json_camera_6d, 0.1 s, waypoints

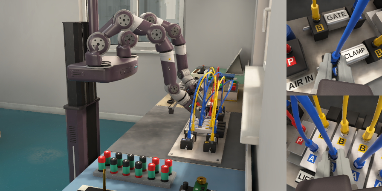R 294 109 1618, 68 66 31, 20 24 -95, 12. L 356 45 1878, 47 81 -35, -75 16 -64, 12. Base. Camera 559, 0 -97 -23
{"right": {"position": [0.294, 0.109, 1.618], "rotation": [0.701, -0.712, -0.028, 0.201, 0.236, -0.951], "gripper": 0.012}, "left": {"position": [0.356, 0.045, 1.878], "rotation": [0.465, -0.564, -0.683, -0.748, 0.161, -0.643], "gripper": 0.012}, "base": [0.000, 0.000, 0.000]}

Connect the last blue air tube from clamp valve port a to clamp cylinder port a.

{"right": {"position": [0.292, 0.119, 1.620], "rotation": [0.714, -0.700, -0.025, 0.196, 0.234, -0.952], "gripper": 0.000}, "left": {"position": [0.354, 0.055, 1.880], "rotation": [0.484, -0.545, -0.685, -0.745, 0.154, -0.649], "gripper": 0.000}, "base": [-0.001, 0.000, 0.000]}
